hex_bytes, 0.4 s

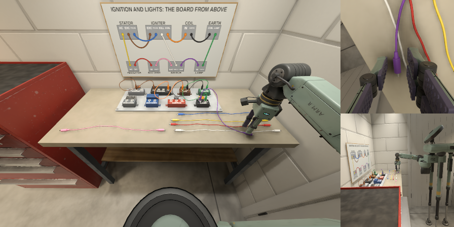R 357 396 332, 0 100 0, 39 0 92, 27. Base. Head 0 43. Camera 441, 0 68 73, 100 0 0

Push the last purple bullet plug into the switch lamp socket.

7FE7F492780280072BC8E800800800800800
